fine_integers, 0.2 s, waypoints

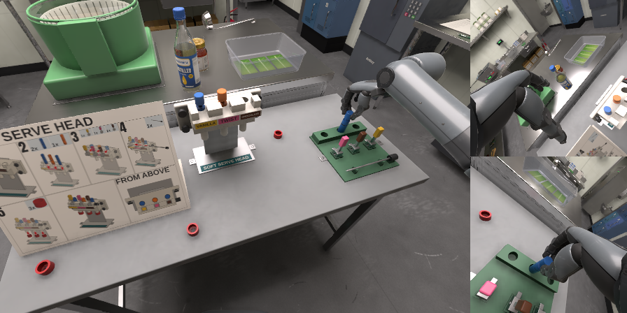R 696 -374 106, 0 0 -100, 95 31 0, 14, tips 16 29 123, 25 60 125, 6 59 124, -13 40 61. L 577 193 484, 0 0 -100, -100 0 0, 96, tips 17 13 122, 29 -106 123, 6 -107 125, -18 -107 121. Base. Head 0 50. Camera 128 0 552, 65 0 -76, 0 -100 0
69564,-37351,10615,-18443,-25414,-17,1373,1624,2945,12321,2466,5993,12502,560,5943,12394,-1324,4046,6114,57706,19327,48361,22189,-22222,9,9600,1687,1264,12196,2906,-10599,12349,560,-10691,12459,-1799,-10702,12099,0,0,0,-10,8645

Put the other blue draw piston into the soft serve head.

69591,-37258,12963,-18448,-25418,-12,38,2022,5890,11240,2367,4313,11857,560,4685,11837,-1324,4097,5850,57662,19344,48378,22190,-22223,15,9600,1684,1264,12196,2906,-10599,12349,560,-10691,12459,-1799,-10702,12099,-7,0,4,-12,8645
